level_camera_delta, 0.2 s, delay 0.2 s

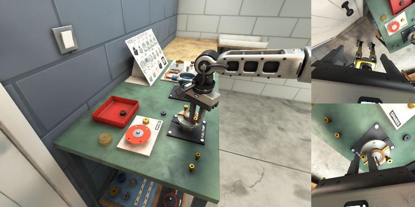R 148 358 404, 0 100 0, -64 0 77, 24. L -267 2 163, 0 100 0, 91 0 42, 110. Base. Head -25 36. Camera 459, 0 59 81, 100 0 0

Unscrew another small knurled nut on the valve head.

R500500500501611500500 L500500500 B500500500
